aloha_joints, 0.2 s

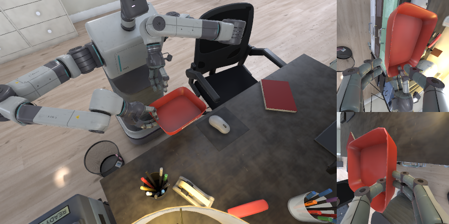R joints 138 68 -108 117 -62 54 -52, 566 -125 887, 20 60 -77, 14 -80 -58, 0, tips 0 -10 145, 12 6 146, -12 6 146. L joints 123 24 -67 124 -104 99 100, 475 -31 948, 56 -22 -80, 83 13 54, 46, tips 0 32 146, 12 -31 147, -12 -31 147. Torso joints 66. Camera 918 -262 1489, -49 29 -83, 55 83 -4
[2.148, 0.413, -1.177, 2.157, -1.820, 1.736, 1.751, 0.37, 0.000, 0.032, 0.146, 0.012, -0.031, 0.147, -0.012, -0.031, 0.147, 2.404, 1.183, -1.893, 2.048, -1.088, 0.943, -0.912, 0.00, 0.000, -0.010, 0.145, 0.012, 0.006, 0.146, -0.012, 0.006, 0.146, 0.066]

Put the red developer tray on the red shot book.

[2.092, 0.442, -1.231, 2.190, -1.905, 1.686, 1.752, 0.29, 0.000, 0.028, 0.146, 0.012, -0.026, 0.147, -0.012, -0.026, 0.147, 2.402, 1.186, -1.892, 2.049, -1.084, 0.939, -0.916, 0.00, 0.000, 0.013, 0.131, 0.012, -0.011, 0.136, -0.012, -0.008, 0.140, 0.066]
